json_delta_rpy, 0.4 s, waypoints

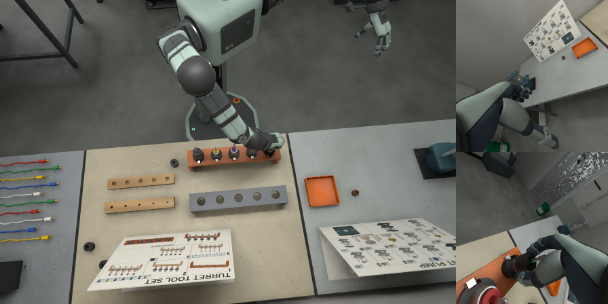R 472 -97 148, 0 0 -100, 28 96 0, 38, tips 13 14 105, 20 64 105, 6 64 106, -8 34 56. L 430 344 355, 0 0 -100, -100 0 0, 81, tips 13 10 103, 18 -89 104, 3 -89 105, -11 -90 102. Base. Camera 664 -446 1087, -27 20 -94, 60 80 0

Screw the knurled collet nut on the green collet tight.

{"right": {"position": {"x": 1.3, "y": -0.3, "z": 0.2}, "rotation": {"roll": 0.1, "pitch": 0.2, "yaw": 50.2}, "thumb": {"thumb_x": 0.0, "thumb_y": 0.1, "thumb_z": 0.0}, "index": {"index_x": 0.0, "index_y": -0.3, "index_z": 0.0}, "middle": {"middle_x": 0.0, "middle_y": 0.6, "middle_z": -0.1}, "ring": {"ring_x": 0.0, "ring_y": 0.0, "ring_z": -0.6}}, "left": {"position": {"x": -0.3, "y": 1.0, "z": -0.3}, "rotation": {"roll": -0.1, "pitch": 0.0, "yaw": 0.0}}}
